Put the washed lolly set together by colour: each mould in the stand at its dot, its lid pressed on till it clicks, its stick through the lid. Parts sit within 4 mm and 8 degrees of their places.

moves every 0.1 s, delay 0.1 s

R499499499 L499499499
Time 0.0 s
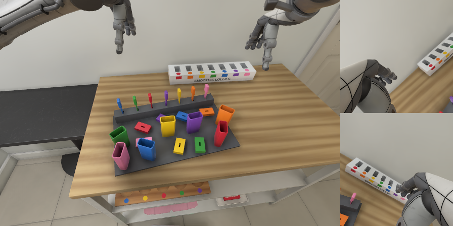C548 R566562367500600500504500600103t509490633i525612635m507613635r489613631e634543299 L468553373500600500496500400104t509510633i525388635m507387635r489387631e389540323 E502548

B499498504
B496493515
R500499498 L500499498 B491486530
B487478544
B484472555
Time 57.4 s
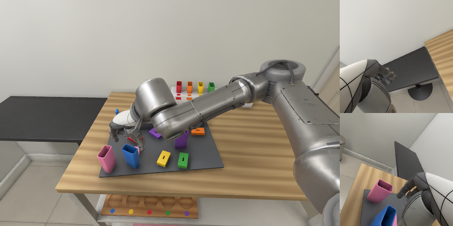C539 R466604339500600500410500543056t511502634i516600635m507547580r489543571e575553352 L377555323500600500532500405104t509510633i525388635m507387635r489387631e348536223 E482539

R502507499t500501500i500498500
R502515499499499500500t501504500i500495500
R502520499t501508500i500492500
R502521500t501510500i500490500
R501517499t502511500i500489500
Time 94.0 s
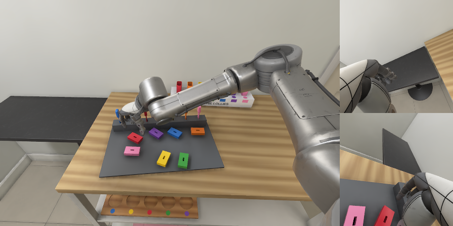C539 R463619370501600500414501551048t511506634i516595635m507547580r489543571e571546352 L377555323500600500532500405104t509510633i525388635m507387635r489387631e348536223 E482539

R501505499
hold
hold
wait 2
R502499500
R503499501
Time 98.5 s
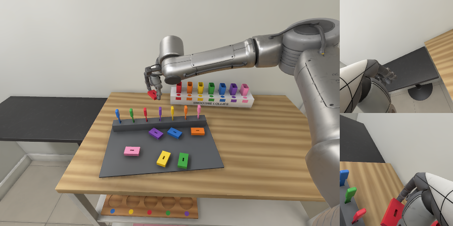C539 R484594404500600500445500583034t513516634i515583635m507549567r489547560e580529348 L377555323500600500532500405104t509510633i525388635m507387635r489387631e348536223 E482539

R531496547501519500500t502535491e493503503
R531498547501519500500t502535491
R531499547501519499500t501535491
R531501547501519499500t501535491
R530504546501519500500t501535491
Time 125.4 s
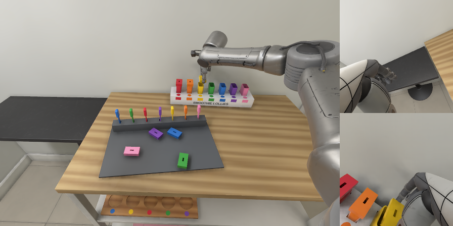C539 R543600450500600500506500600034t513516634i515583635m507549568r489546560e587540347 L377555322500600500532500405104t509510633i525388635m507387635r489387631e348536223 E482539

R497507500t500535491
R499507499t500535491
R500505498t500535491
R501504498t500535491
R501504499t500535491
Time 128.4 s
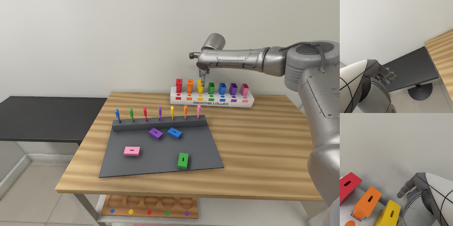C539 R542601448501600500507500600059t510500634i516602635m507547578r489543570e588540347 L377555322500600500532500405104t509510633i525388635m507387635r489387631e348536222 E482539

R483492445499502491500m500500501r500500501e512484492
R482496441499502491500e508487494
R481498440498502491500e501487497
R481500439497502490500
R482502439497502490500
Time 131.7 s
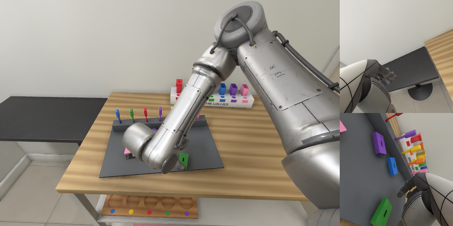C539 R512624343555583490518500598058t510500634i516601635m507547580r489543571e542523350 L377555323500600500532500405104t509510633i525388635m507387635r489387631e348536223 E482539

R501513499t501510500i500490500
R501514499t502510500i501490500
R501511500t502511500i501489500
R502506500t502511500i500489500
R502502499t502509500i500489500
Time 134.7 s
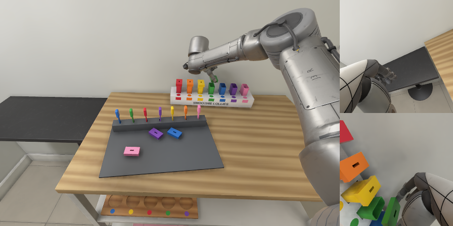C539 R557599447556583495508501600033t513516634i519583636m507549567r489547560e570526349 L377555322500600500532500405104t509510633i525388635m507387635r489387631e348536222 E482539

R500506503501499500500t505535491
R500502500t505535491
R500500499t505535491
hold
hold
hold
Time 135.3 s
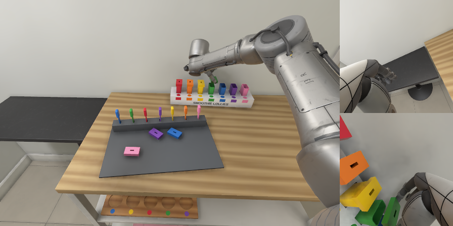C539 R557601450556583496507500600033t513516634i519583636m507549567r489547560e569530351 L377555322500600500532500405104t509510633i525388635m507387635r489387631e348536222 E482539

hold
R500499498
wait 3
R499503499501501500500
R498506499502501499500
R499507499503501499500
R500507499502501499500
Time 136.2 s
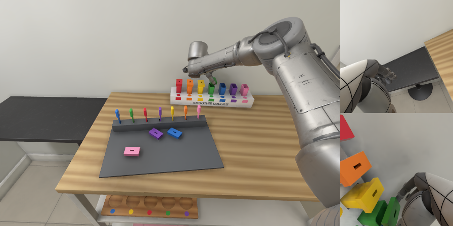C539 R557603450557582497508498600033t513516634i519583636m507549567r489547560e568531351 L377555322500600500532500405104t509510633i525388635m507387635r489387631e348536222 E482539

R500506498
R500505498
R501504499
R501504499
R500504499
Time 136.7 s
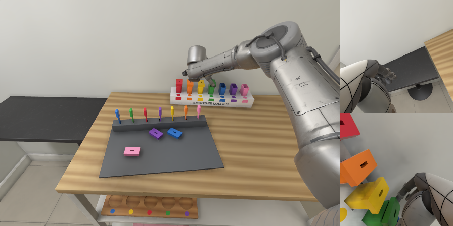C539 R557606450557582497509497600033t513516634i519583636m507549567r489547560e568533351 L377555322500600500532500405104t509510633i525388635m507387635r489387631e348536222 E482539

R500504499
R501505499
R501506499
R501507499t508535491i502466490
R502507499t508535491
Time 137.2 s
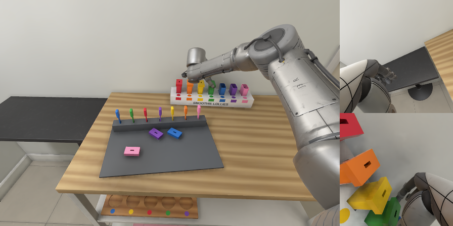C539 R556607450557582498509497600033t513516634i518583635m507549567r489547560e567534352 L377555323500600500532500405104t509510633i525388635m507387635r489387631e348536223 E482539

Rt508535491
Rt508535491
Rt508535491
Rt508535491
Rt506527495i502474494
Rt502509499i500491499
R502504499t500499500i501500500
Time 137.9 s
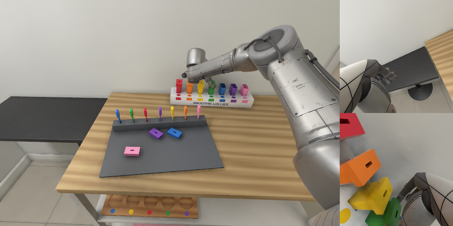C539 R556608450557582498508497600034t513516634i515583635m507549567r489547560e567535352 L377555323500600500532500405104t509510633i525388635m507387635r489387631e348536223 E482539

R502502499i501500500
Ri501501500
R502498498t500501500
R502497498t500498500i501503500
Rt499494500i500506500m500499504r500499503
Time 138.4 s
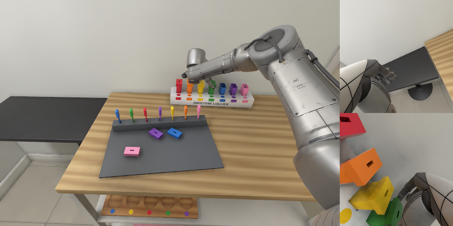C539 R556608449557582497509497600038t512513634i516586635m507549567r489547560e567535352 L377555322500600500532500405104t509510633i525388635m507387635r489387631e348536222 E482539

R501497499t499492500i500510500m500498507r500497506
R501490499t499494500i500507500m500498508r500497507
R500483497t500498500m500499507r500498507
R495480491500497500500m500500505e502483496
R489480482500493500500m500501504r500500503
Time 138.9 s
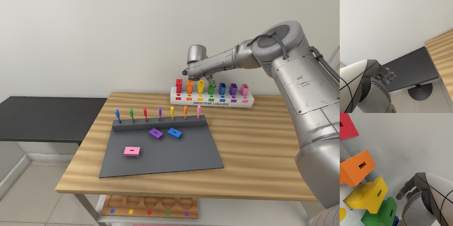C539 R556604449557582498508497600048t511506634i516595635m507546577r489543569e568532351 L377555322500600500532500405104t509510633i525388635m507387635r489387631e348536222 E482539

R481482469500488500500
R473486459499484501500r500500501
R470490454499482501500
R469493452499481500500e521482487
R469496452498480500500e517484488
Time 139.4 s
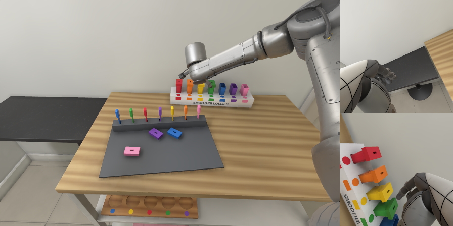C539 R543596431556582513482496598049t511506634i517595635m507547580r489544571e580518345 L377555322500600500532500405104t509510633i525388635m507387635r489387631e348536223 E482539

R468497452498480500500
R468498452498481501500
R469500452498481501500
R469502452498481500500e506497496
R469504452498481500500e502497498
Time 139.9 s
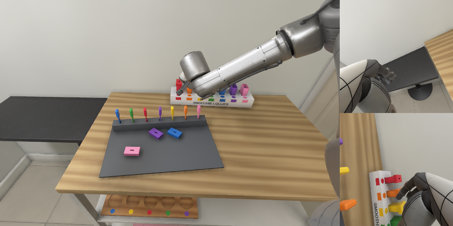C539 R526595407548582531448498585049t511506634i517595635m507547580r489544571e589513339 L377555323500600500532500405104t509510633i525388635m507387635r489387631e348536223 E482539

R468506453499480500500
R469509453499481500500
R471515455498482500500e494509506
R474521460498483500500e491511508
R482530471499487500500e490518511
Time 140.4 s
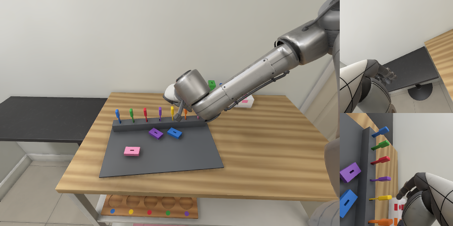C539 R509600383535582544422500563049t511506634i517595635m507547580r489544571e590514340 L377555323500600500532500405104t509510633i525388635m507387635r489387631e348536223 E482539

R490537483499493500500
R496541492499497501500
R499540497
R501531499e493524509
R501519499
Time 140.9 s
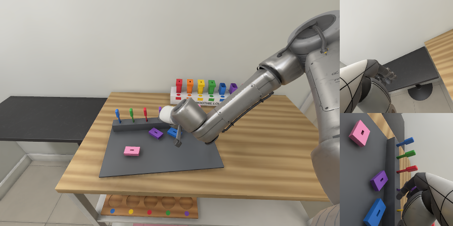C539 R505620377531583546417500555049t511506634i517595635m507547580r489544571e585527346 L377555323500600500532500405104t509510633i525388635m507387635r489387631e348536223 E482539

R501508499
R501502499
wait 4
R501499500
hold
hold
hold
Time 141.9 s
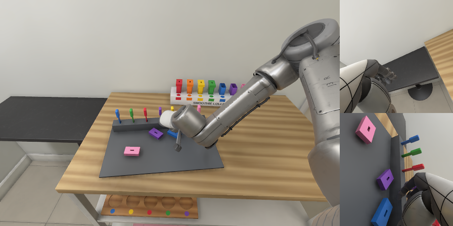C539 R505624377530583546416500555049t511506634i517595635m507547580r489544571e584531347 L377555323500600500532500405104t509510633i525388635m507387635r489387631e348536223 E482539

R502504500
R502509500501500499500
R501513499
R500513499
R500510499
R501505499
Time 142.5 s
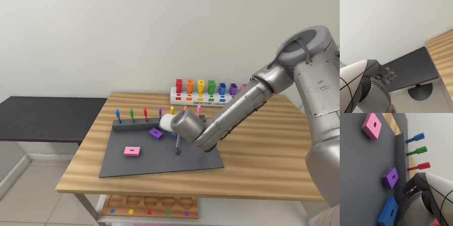C539 R505628377531582547416500555049t511506634i517595635m507547580r489544571e583535348 L377555323500600500532500405104t509510633i525388635m507387635r489387631e348536223 E482539

R501502499
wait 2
R501499500
Rt500501500i500498500
Rt501504500i500494500
Rt501508500i499491500
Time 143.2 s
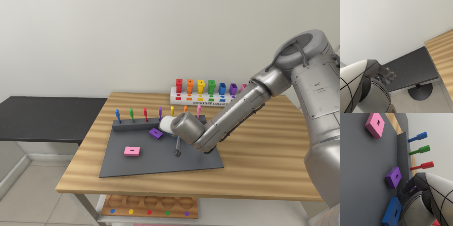C539 R505630377531582547416500555048t511506634i517595635m507547580r489544571e583536349 L377555323500600500532500405104t509510633i525388635m507387635r489387631e348536223 E482539

Rt502510500i500489500
Rt502510500i500489500
Rt501504500i500493500
Rt500510499i501489499m500500499r500500499
Rt501523496i503477495m500500496r500500497
R501498499t502534492i504467491
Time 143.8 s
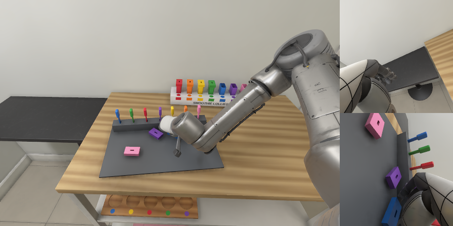C539 R505630377531582547416500555035t513514634i516584636m507547580r489544571e583536349 L377555323500600500532500405104t509510633i525388635m507387635r489387631e348536223 E482539

R501491499t502533492m500500497r500500497
R501481499t503535491i504465490m500500497r500500497e502484497
R501465499t503535491m500500497r500500497e505471493
R500452499t503535491m500500497r500500497e508463489
R500450499t503535491m500500497r500501497e509463487
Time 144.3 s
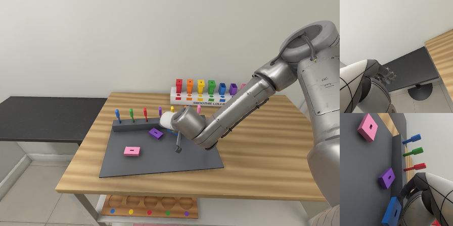C539 R505622377531582547416500555033t513516634i516583635m507548574r489544566e584530347 L377555323500600500532500405104t509510633i525388635m507387635r489387631e348536223 E482539

R502455501t503535491m500500497r500501497e508469487
R510464509500504500500t503535491m500500497r500501497e510475487
R518472519500508500500t503535491m500500497r500501498e511481488
R528480529500512500500t503535491m500501497e511487489
R534485536500516500500t503535491r500502499
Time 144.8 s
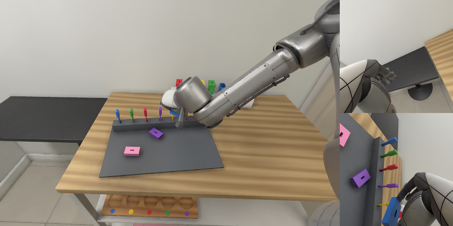C539 R509601381533583545419500559033t513516634i516583635m507548569r489545561e590514340 L377555323500600500532500405104t509510633i525388635m507387635r489387631e348536223 E482539

R537489539500517500500t503535491
R537492540500517500500t503535491
R538494540501518500500t503535491e501499499
R538496540501518500500t503535491e498500501
R538497540501517499500t503535491
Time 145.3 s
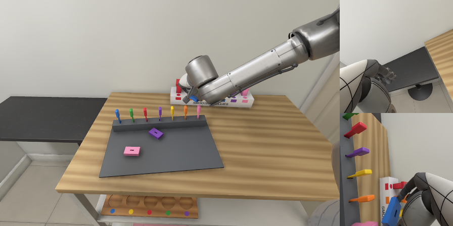C539 R528596401545583532441500581034t513516634i516583635m507549567r489547560e595512336 L377555323500600500532500405104t509510633i525388635m507387635r489387631e348536223 E482539

R539499540501517499500t503535491e499514507
R539500541501517499500t503535491e497516509
R539501541501517500500t503535491e492513510
R538502541501517500500t503535491e486511511
R538503540501517500500t503535491
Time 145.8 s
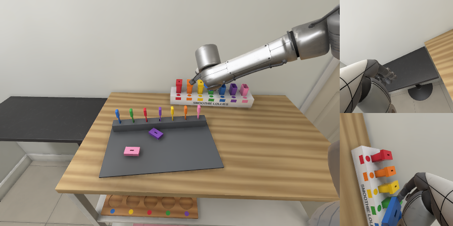C539 R548595423553583517469501595034t513516634i516583635m507549567r489547560e594516338 L377555323500600500532500405104t509510633i525388635m507387635r489387631e348536223 E482539

R537504540501517499500t503535491
R536505538501516499500t503535491
R532506533501514499500t503535491
R526507526501511499500t503535491e477519514
R517507517501507499500t503535491
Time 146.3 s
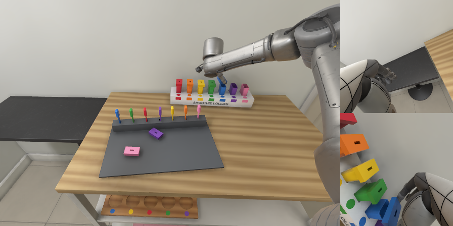C539 R568598443556583500499501600034t513516634i516583635m507549567r489547560e585524345 L377555323500600500532500405104t509510633i525388635m507387635r489387631e348536223 E482539

R509506509501504499500t503535491
R504504503t503535491
R501501500501500500500t503535491
Rt503535491
Rt503535491
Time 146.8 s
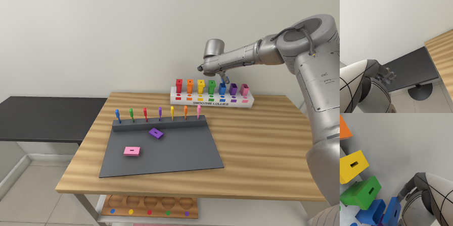C539 R573601448556583496507500600034t513516634i516583635m507549567r489547560e580529348 L377555322500600500532500405104t509510633i525388635m507387635r489387631e348536222 E482539

Rt503535491
Rt503535491
R500501499t503535491
R500505499501501499500t503535491
R499507500t503535491
R499508500501501500500t503535491
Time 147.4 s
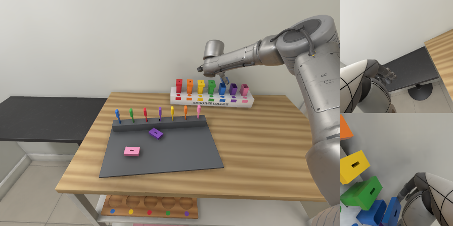C539 R572602448556583496507500600034t513516634i516583635m507549567r489547560e580529348 L377555322500600500532500405104t509510633i525388635m507387635r489387631e348536223 E482539

R499507499t503535491
R500506499t503535491
R500505499t503535491
R500504499t503535491
R501504499t503535491
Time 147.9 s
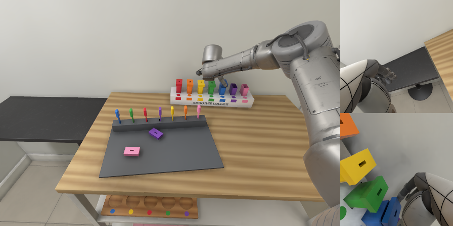C539 R572606449556583496508499600034t513516634i516583635m507549567r489547560e579532349 L377555322500600500532500405104t509510633i525388635m507387635r489387631e348536223 E482539

R501504498t503535491
R501504498t503535491
R501505499t503535492
R501507499t503534492
R501507499t503534492
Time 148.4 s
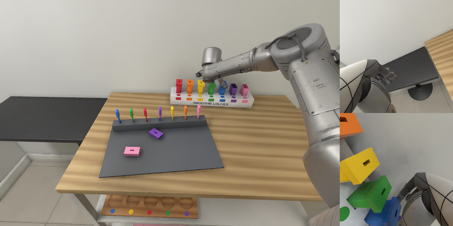C539 R572608449556583497508499600033t513516634i516583635m507549567r489547560e579533349 L377555323500600500532500405104t509510633i525388635m507387635r489387631e348536223 E482539

R502507499500500500500t503535491
Rt503535491
Rt503535491
Rt503535491
Rt503535491
R502505498t501518497i502482497
R502504498t500501500i500500501
R502503499t500499500i500501500
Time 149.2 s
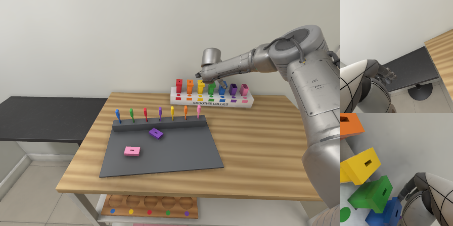C539 R572608449557582497508498600034t513516634i516583635m507549567r489547560e579534350 L377555323500600500532500405104t509510633i525388635m507387635r489387631e348536223 E482539

R502502499
R502499499t500499500
R501497498i500501500
R501497498t499496500i500504500m500500501
R501497499t499493500i501509500m500499506r500498505
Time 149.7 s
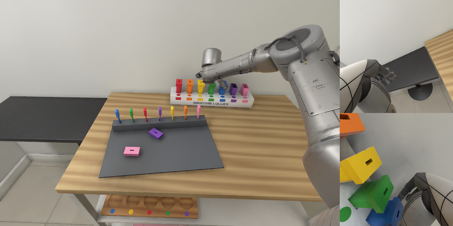C539 R572609448556583497508499600038t512513634i516586635m507549567r489547560e579534349 L377555322500600500532500405104t509510633i525388635m507387635r489387631e348536223 E482539

R501494499i501509500m500498508
R500487499t499497500i500505500m500498508r500499506e495493500
R496481495500499500500i500501500m500500506r500499506
R490479490500497501500m500501504r500499505
R480480481500493502500m500501503
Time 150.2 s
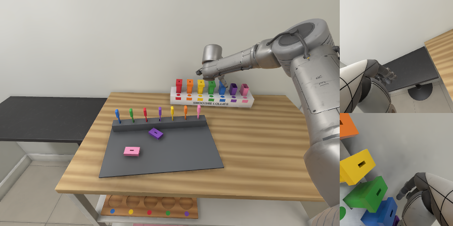C539 R571604448556583497507499600048t511506634i516595635m507546577r489545568e579530348 L377555322500600500532500405104t509510633i525388635m507387635r489387631e348536222 E482539

R469482472500490503500t500501500r500499502
R461484465499488504500
R458487463499486504500e512481489
R457489462499486504500e509483490
R457491462498486504500e506487492
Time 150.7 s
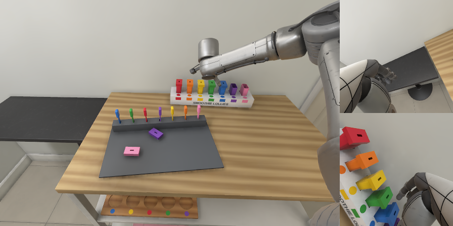C539 R555595434552585508488498599047t511507634i516595635m507547580r489543571e588519342 L377555322500600500532500405104t509510633i525388635m507387635r489387631e348536223 E482539

R457493462498486505500e505490494
R457493462498486505500
R457495462497486504500
R457496462497486504500
R456498462497486504500e493495501
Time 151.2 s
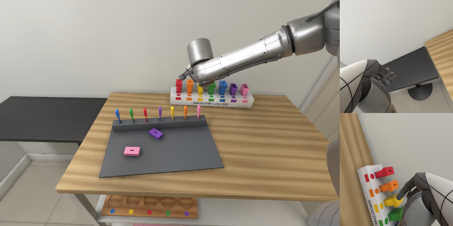C539 R531592415542589518463499593047t511507634i516595635m507547580r489543571e592514339 L377555323500600500532500405104t509510633i525388635m507387635r489387631e348536223 E482539

R456499463497486504500e491495502
R456501463497485504500e489498504
R457503463497485504500e488499505
R457506462496486504500e484501507
R458510463496486504500e482504509
